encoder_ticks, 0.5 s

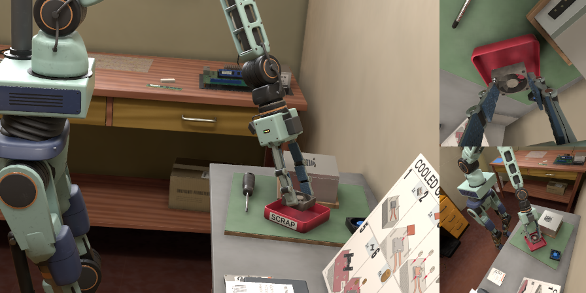R joints 4 49 -16 106 -48 2 78, 581 -223 78, 35 -31 -88, 67 75 0, 55. Torso joints 433. Base. Camera 226 -1705 708, 11 94 -34, 99 -8 8
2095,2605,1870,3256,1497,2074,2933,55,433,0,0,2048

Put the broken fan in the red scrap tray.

2064,2653,1830,3244,1516,2034,2945,50,433,0,0,2048
